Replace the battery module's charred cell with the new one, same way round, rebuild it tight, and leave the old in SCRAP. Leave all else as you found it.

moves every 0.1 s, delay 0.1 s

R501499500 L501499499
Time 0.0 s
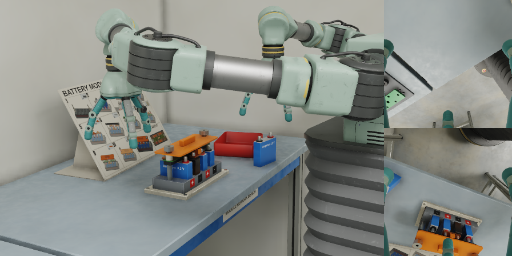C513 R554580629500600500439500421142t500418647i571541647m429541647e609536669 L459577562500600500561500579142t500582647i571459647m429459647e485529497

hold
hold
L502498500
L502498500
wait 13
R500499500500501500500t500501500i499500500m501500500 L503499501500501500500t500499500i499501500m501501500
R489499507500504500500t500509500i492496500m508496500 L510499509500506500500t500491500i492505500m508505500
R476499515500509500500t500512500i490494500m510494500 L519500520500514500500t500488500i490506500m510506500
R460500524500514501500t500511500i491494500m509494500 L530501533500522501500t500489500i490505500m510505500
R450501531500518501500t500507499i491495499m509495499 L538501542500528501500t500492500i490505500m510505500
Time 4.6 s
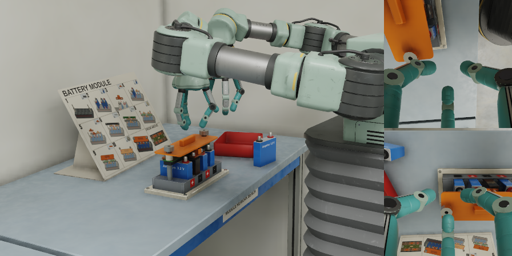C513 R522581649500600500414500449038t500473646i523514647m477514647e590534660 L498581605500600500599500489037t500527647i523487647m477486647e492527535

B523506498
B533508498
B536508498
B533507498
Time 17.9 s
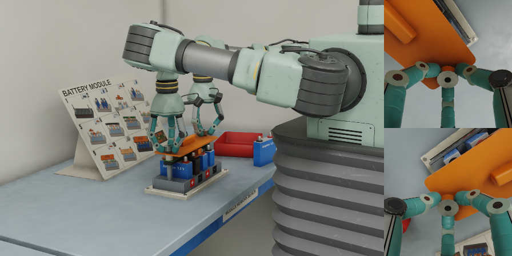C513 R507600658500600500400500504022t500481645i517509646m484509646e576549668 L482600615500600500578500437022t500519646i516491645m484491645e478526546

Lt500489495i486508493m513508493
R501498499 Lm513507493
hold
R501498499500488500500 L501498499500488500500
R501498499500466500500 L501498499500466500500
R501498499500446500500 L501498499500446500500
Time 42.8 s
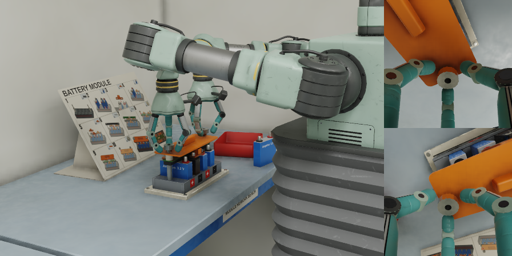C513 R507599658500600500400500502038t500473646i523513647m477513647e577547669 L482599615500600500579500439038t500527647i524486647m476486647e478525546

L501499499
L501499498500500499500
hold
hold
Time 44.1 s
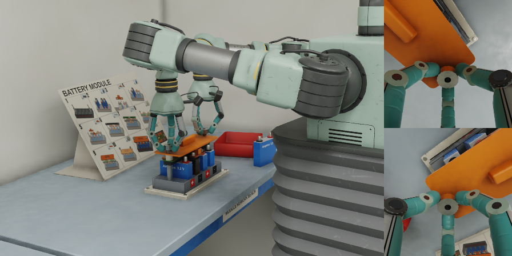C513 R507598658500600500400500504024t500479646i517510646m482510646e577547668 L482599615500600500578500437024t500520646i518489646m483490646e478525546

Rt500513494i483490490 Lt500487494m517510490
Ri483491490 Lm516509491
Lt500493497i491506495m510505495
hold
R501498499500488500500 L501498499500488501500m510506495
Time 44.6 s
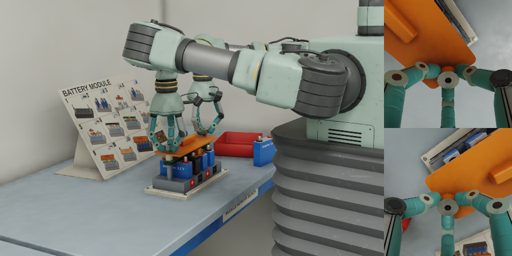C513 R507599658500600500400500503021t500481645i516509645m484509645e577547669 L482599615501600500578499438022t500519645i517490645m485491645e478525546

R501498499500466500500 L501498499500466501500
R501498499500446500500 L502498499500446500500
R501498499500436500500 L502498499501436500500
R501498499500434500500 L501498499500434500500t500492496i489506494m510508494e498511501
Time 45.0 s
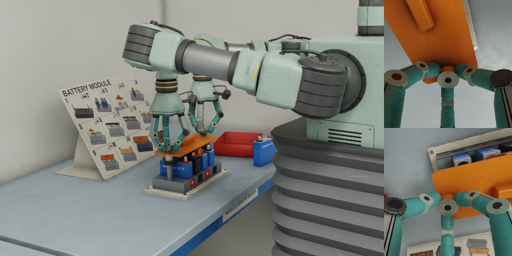C513 R507599658500600499413500451021t500481645i515509645m483508645e577544669 L482599615500600500599500486022t500519645i517490645m485491645e477526546

R501498499500434500500 L501498499500433500500t500490495i487507493m512509493
R501498499500434500500m517493491 L501498499500433500500t500489495i485508492m514510492
R501498499500433500500 L501498499500433501500t500488495i484509492m515511491
R501498499500433501500 L501498499500434501500t500488494i485509492
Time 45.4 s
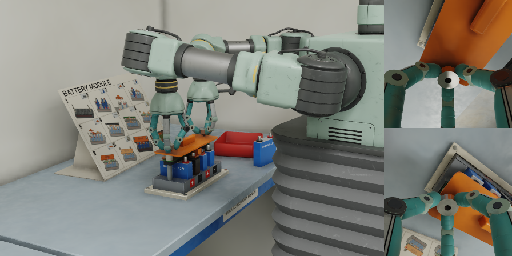C513 R507599658500600500477500403021t500481645i515509645m484509645e577539669 L482599615500600500577500564021t500519645i516490645m485491645e477530545

R501498499500433501500 L501498500500434500500
R501498499500434500500 L501498500500433500500
R501499499500434500500 L501497500500433500500
R501499499500434500500 L500497499500433500500e499513501
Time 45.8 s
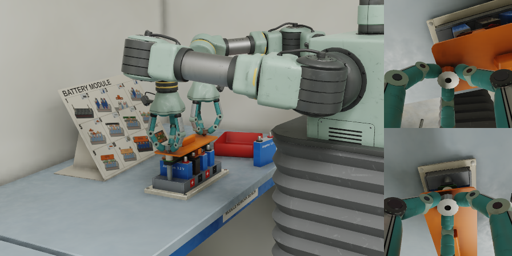C513 R507599658500600500556500417021t500481645i515509645m484509645e577535668 L482599615500600500505500600021t500519645i516490645m485491645e476532545

R501499499500433500500i484489490m517494491 L500497499500434501500
R501498499500433500500 L500497499500434501500
R501498499500433500500 L500497499500433501500
R501499499500434500500 L500497499500433500500
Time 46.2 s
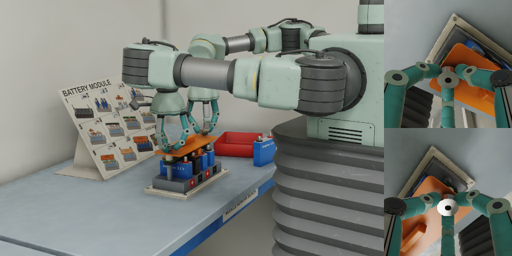C513 R507599658500600500600500496021t500481645i516509645m484509645e577531668 L483599615500600500423500563021t500519645i516490645m485491645e476536545

R501499499500434500500 L500497499500433500500
R501499499500433500500 L500497499500433500500
R501499499500433500500 L500497498500433500500
R501499499500433500500e496498497 L500497498500434500500
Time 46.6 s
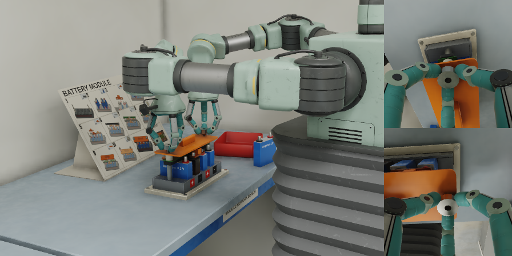C513 R507599658500600500578500563021t500481645i516509645m484509645e576528667 L482599615500600500400500496021t500519645i516490645m485491645e475540545

R501499499500434500500 L501498498500434500500
R501499499500434500500 L501500499500434500500e502519503
R501498499500434500500 L501499499500433500500m514511491
R501499499500433500500 L501499499500433500500
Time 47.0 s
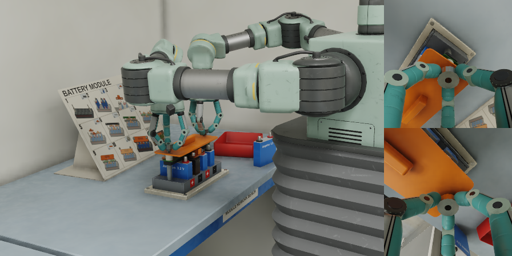C513 R507599658500600500506500600021t500481645i516508645m484510645e576527667 L482598615500600500436500423021t500519645i516490645m485491645e475546545

R501499499500433500500 L501498499500434500500
R501499499500446500500 L502499499500446500500
R501499499500468500500 L502499499500468500500
hold
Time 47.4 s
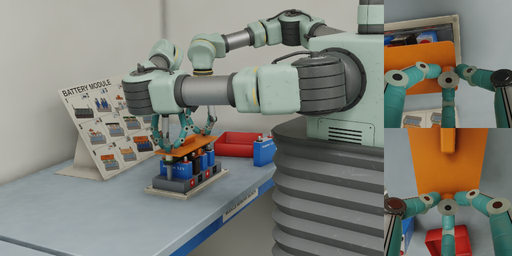C513 R507599658500600500442500582021t500481645i516508645m484510645e576525666 L482598615500600500498500400021t500519645i516490645m485492645e476550545

Ri482491490 Lt500490496i489508494m511509493
Lt500492497i492506496m508508495
hold
R501497499 L501497499m508507495
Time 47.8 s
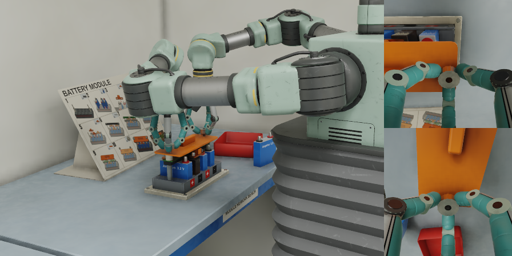C513 R507599658500600500441500580021t500481645i516509645m484510645e576525666 L482598615500600500500500400022t500520646i516491645m484493645e476550546

R501495499 L500495499t500491496
R501493499 L500493499
R501493499 L501493499
hold
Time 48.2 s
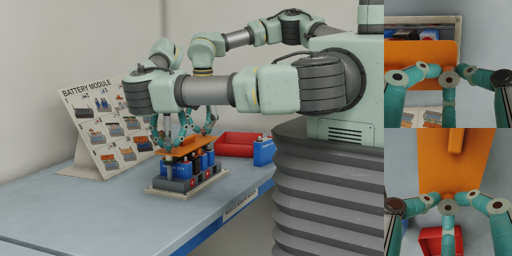C513 R507597658500600500441500580021t500481645i516509645m484510645e576524666 L482597615500600500500500400022t500520645i516491645m484493645e476549546

hold
hold
R501495499 L500495499
R501490499 L499491497
R506484501500505500500 L493487489500502500500
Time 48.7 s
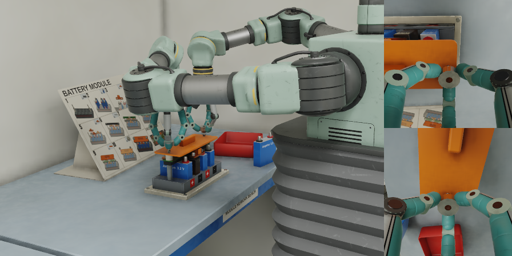C513 R507596658500600500441500580021t500481645i516509645m484510645e576523666 L482596615500600500500500400022t500520645i516491645m484493645e476548546

R513481504500512500500 L485487479500505500500
R521484508500525500500 L473492465500513500500i492507496
R527490511500536500500 L464498454500522500500
R530499512500543500500 L458506447500527500500
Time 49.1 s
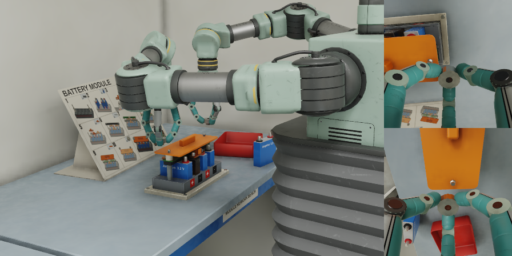C513 R513591661500600500463500593021t500481645i516509645m484510645e583520669 L474593605500600500486500401022t500520646i517491645m484493645e471545535

R530506513500545499500 L457512446500529500500t500490495i491507495m509507495
R528513512500546499500 L458516447499530500500t500488494i489508493m511508493
R526519511500546499500 L459520448499530500500t500487493i487509492m513509492
R523524509500546500500 L459523449499530500500t500486493i486509492m514510491
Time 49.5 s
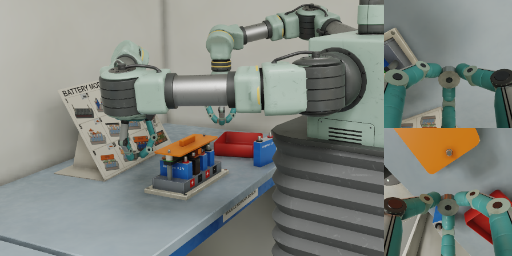C513 R523595666500600500519500598021t500481645i516509645m484510645e592523674 L458599586500600500451500413021t500520645i517491645m484493645e467545516

R519527508501546500500e515526510 L460526450500530500500m514509492
R516529506500546500500 L462531451500530500500
R513531505500546500500 L465536455500529500500
R510532504500546500500 L471541462500523500500
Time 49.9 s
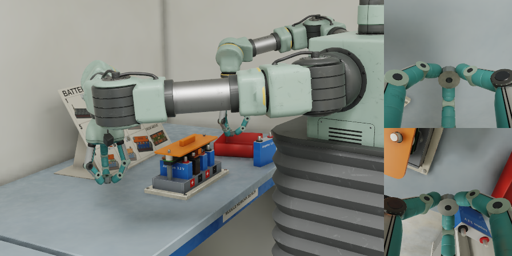C513 R529607669500600500575500567021t500481645i516509645m484510645e598533678 L442612567501600500420500440021t500520645i516491645m485492644e467549502

R508533503501546500500 L478542472500516501500
R507534502501542500500 L488537483500509501500
R505535501500535501500 L495529492
R504532501500522501500 L500521498i487510492m513510492
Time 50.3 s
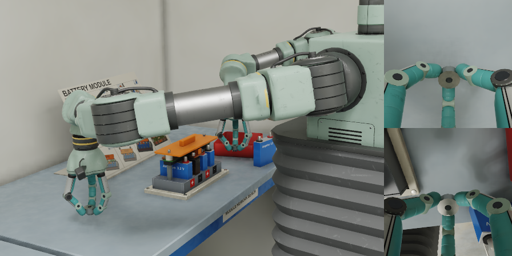C513 R531618669500600500596500527021t500481645i516509645m484510645e599542679 L437624561500600500414500449021t500520645i516491645m485492644e468555498

R503527500 L502517500t500491496i493507496m507507496
R502521500 L502510501
R501517499 L501504500i493506496
R501510499 Li492506496
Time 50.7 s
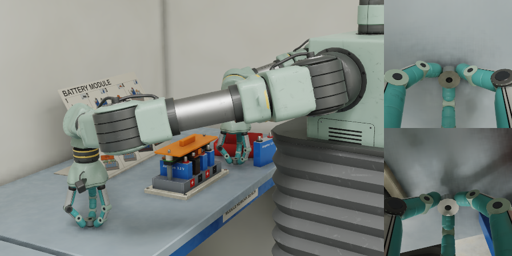C513 R531628670500600500598500518021t500481645i516509645m484510645e599548678 L437629561500600500414500449022t500520645i517492645m484492645e468558499

R501504499500500500500
hold
hold
Rt500509496i486493492m512494494 Lt500493497i494505497m505505497
Rt500503499i495498498m504498498 Lt500498499i498502499m502502499
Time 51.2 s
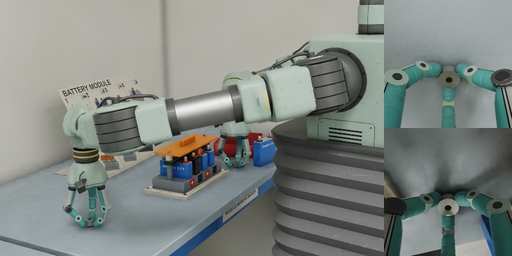C513 R531629670500600500598500518021t500481645i516509645m484510645e599549678 L437629561500600500414500449022t500520645i517491645m484492645e468558499

Rt500499500i501500500m499500500 Lt500501500i501500500m499500500
Rt500498500i502501500m499501500 Lt500502500i502499500m498499500
Rt500497500i503501500m498502500 Lt500503500i503498500m497499500
Rt500497500i502501500m498502500 Li502499500m498499500
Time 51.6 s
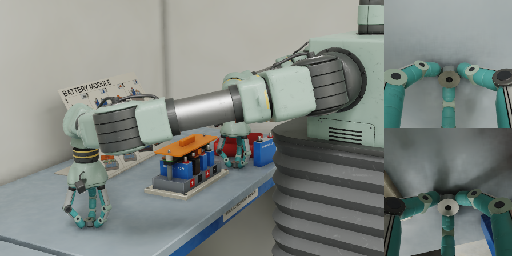C513 R531629669500600500598500518027t500478645i519510645m482511645e598549678 L437629561500600500414500449028t500524645i520490645m482491645e468558499

Lt500501500i502499500m497498500
Rt500498500i503502500m497501500 Lt500501501i502498501m497497501
Rt500497501i503502501m497501501 Lt500502501i502498501m497497501
Ri503502501m497501501 Li502498501m497497501
hold
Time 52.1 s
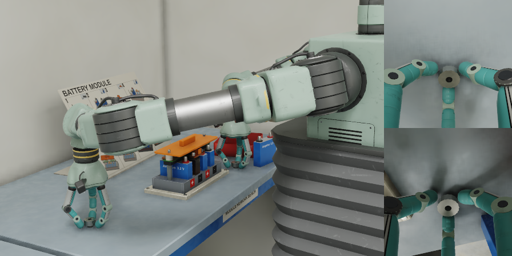C513 R531629670500600500598500518034t500475646i522512646m479513646e598549678 L437629561500600500414500449034t500525646i522488646m479488646e468558499

Rm498501501
R501497500t500499500 L501497499t500501500i501499500
R501491500 L501491499
R501484500500501500500 L502483500
R502475500500506500500 L504473503
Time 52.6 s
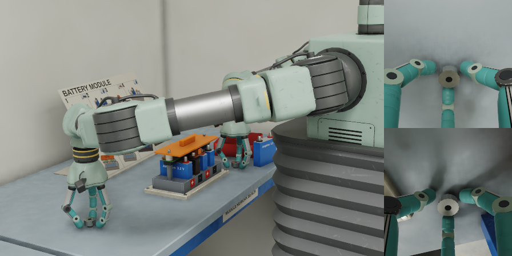C513 R531628670500600500598500518037t500473646i523513646m477514647e599547678 L437628561500600500414500449037t500527646i523487646m477487646e468557498

R502467501500513500500 L508466509500502500500
R504456505500523500500 L517460520500509500500
R507448510500532500500 L526457532500517501500
R511446516500537500500 L534459542500522502500
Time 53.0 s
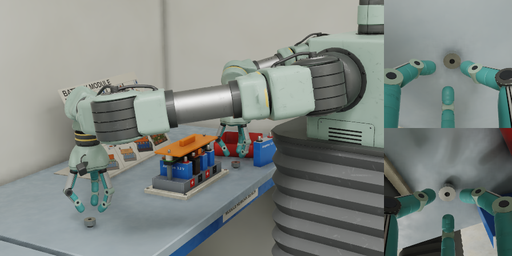C513 R532615671500600500600500499037t500473646i523513646m477514647e602540679 L440616566500600500411500455037t500527646i523487646m477487646e467550501

R512449519500537500500 L538463547499523502500
R512459519500531500500 L541469549499523501500
R510470515500523500500 L541472551499523501500
R507483509500513500500 L542476551500524501500
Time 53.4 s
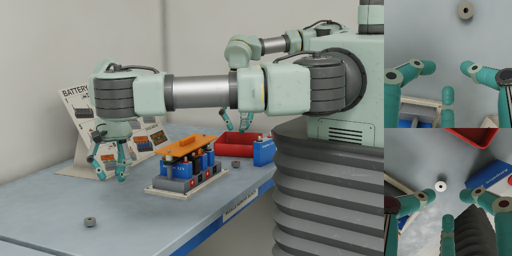C513 R536598677500600500591500458037t500473646i523513646m477514647e607533680 L454603583497600500402497482037t500527646i523487646m477487646e467542515

L542478552500524502500
L542481552500523502500
L542482553501523502500
L543484553501523502500e519492555
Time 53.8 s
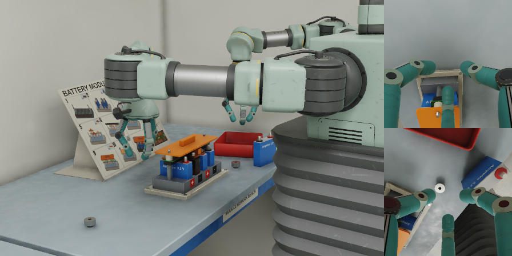C513 R537596679500600500587500450037t500473646i523513646m477514647e608532680 L471595604495600500401495515037t500527646i523487646m477487646e471537533

L543486553501524501500e522494553
L543489553501523501500e526496555
L542491552501522501500
L540497549501516501500
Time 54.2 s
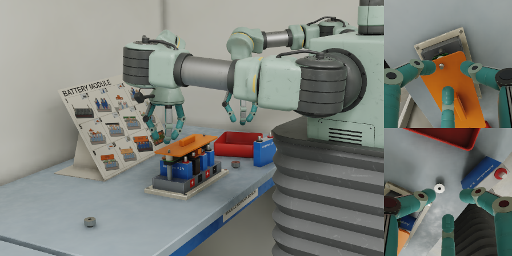C513 R537596679500600500587500451037t500473646i523513646m477514647e608532680 L484592621494600502408494540037t500527646i523487646m477487646e480534552

L535503542
L524511528
L512517513501500500500
L503519502
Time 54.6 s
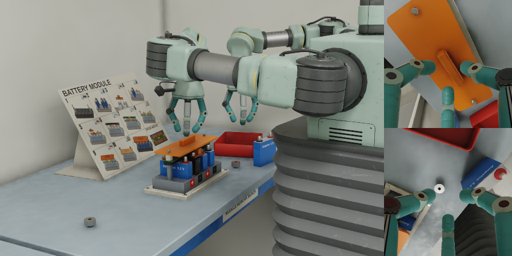C513 R537596679500600500587500451037t500473646i523513646m477514647e608532680 L496594636494600503413493549037t500527646i523487646m477487646e488536564

L500517498
L500511497
hold
hold
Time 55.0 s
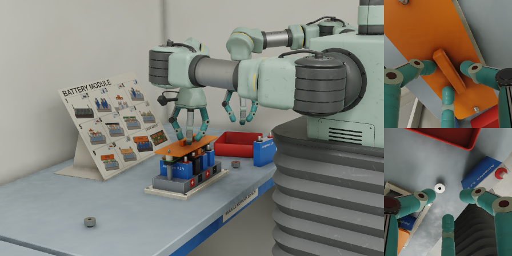C513 R537596679500600500587500451037t500473646i523513646m477514647e608532680 L496600636494600504413493549037t500527646i523487646m477487646e488539564

hold
hold
hold
hold
R499498498 L500499498
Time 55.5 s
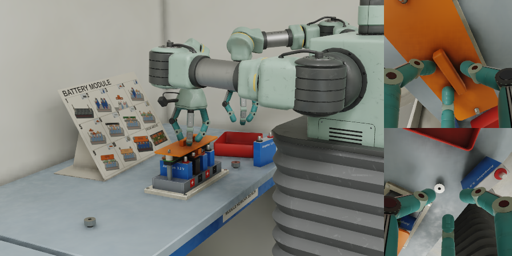C513 R537596679500600500587500451037t500473646i523513646m477514647e608532680 L496600636494600504413492549037t500527646i523487646m477487646e488539564

R499498498 L499499498
hold
hold
hold
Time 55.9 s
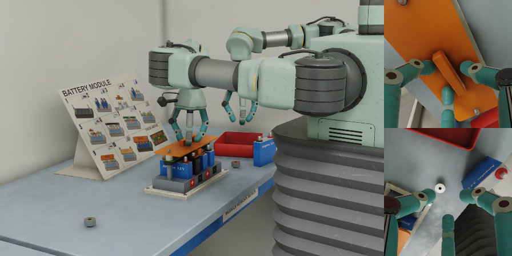C513 R536596679500600500587500451037t500473646i523513646m477514647e607532680 L496600636494600504413493549037t500527646i523487646m477487646e488539564

L501498497t500497500i497501500m503501500
Lt500489500i490505500m509505500
Lt500489500m509505500
L501498498t500499500i499501500m501501500
Lt500496497i494504496m507504496
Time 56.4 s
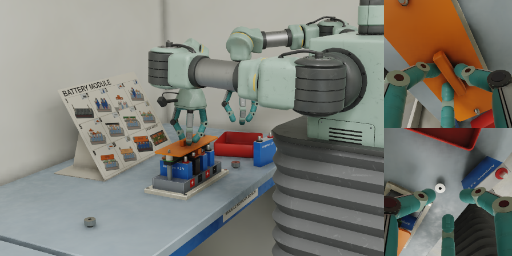C513 R536596679500600500587500451037t500473646i523513646m477514647e607532680 L496600636494600504413492549022t500519647i516490647m484490647e487539564

Lt500489494i487508492m514508492
Lt500483493i481512489m519512489
Li486510492m514510492
Lt500484493i492510495m508510495
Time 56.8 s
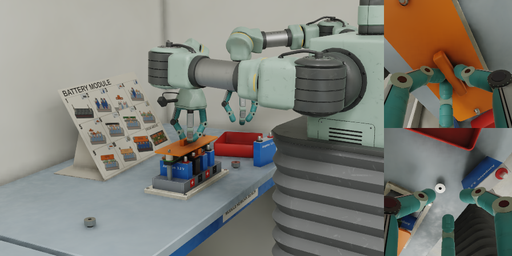C513 R536596679500600500587500451037t500473646i523513646m477514647e607532680 L496600636494600504413493549009t500517646i507492642m493492642e487539564

L501496498i494510495m506510495
L501487498t500484492i494511495m505511495
L499477498i495511495
L493471494t500485493i490509493m509509493
